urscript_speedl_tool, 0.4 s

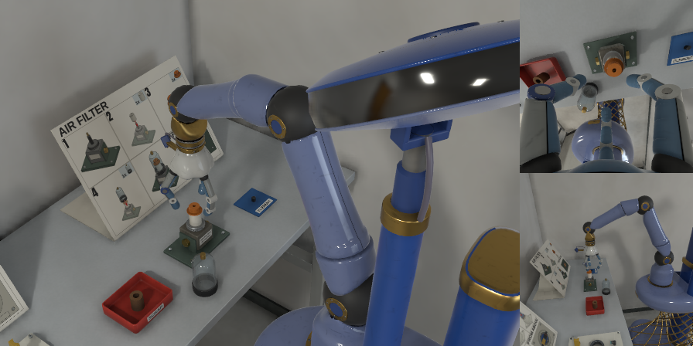R -143 978 1117, 0 100 -1, 98 0 22, 66, tips 0 -41 147, 36 21 147, -36 20 147. Base. Camera 1138, 0 63 78, 100 0 0

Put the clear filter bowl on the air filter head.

speedl(in_tool([-0.144, -0.015, -0.009, 0.00, 0.01, -2.04]), a=5)
rq_move(136)
set_thumb([0.000, 0.000, 0.000])
set_index([0.000, 0.000, 0.000])
set_middle([0.000, 0.000, 0.000])
set_base([0.000, 0.000, 0.000])
